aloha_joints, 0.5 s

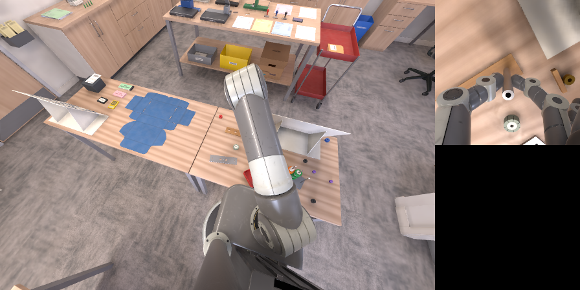R joints -40 56 -30 100 30 34 106, 616 139 870, 11 -8 -99, -58 -81 0, 7, tips 0 -17 175, 30 121 160, 0 14 177, -30 117 164. Torso joints 871. Base. Camera 2 177 1722, 45 15 -88, 31 -95 0
[-0.705, 0.981, -0.525, 1.747, 0.527, 0.587, 1.850, 0.05, 0.000, -0.017, 0.175, 0.030, 0.121, 0.160, 0.000, 0.014, 0.177, -0.030, 0.117, 0.164, 0.871, 0.000, 0.000, 0.000]

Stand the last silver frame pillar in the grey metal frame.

[-0.760, 0.832, -0.611, 1.811, 0.414, 0.696, 1.886, 0.00, 0.000, -0.009, 0.173, 0.030, 0.106, 0.171, 0.000, 0.003, 0.173, -0.030, 0.108, 0.171, 0.872, 0.000, 0.000, -0.001]
